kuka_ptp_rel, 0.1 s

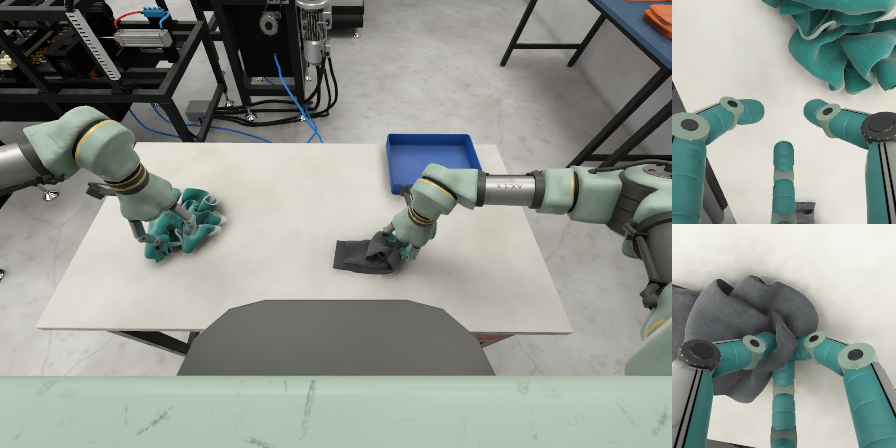R joints 70 40 -101 109 -138 81 -17, 432 -162 871, 5 8 -100, -36 -93 -9, 5, tips 0 -14 144, 7 5 142, -8 4 142. L joints 77 66 -91 115 -130 97 46, 416 344 984, 0 0 -100, 91 42 0, 36, tips 0 26 147, 23 -13 146, -22 -13 147. Torso joints 482. Base. Head 0 57. Camera 95 0 1504, 54 0 -84, 0 -100 0

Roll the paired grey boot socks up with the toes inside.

R: PTP_REL {A1 2.62, A2 -3.32, A3 -2.42, A4 -0.62, A5 0.34, A6 3.40, A7 -2.95}
R: GRIP(11.5)
L: PTP_REL {A1 0.00, A2 0.02, A3 0.00, A4 0.05, A5 -0.02, A6 0.01, A7 0.03}
L: GRIP(36.5)
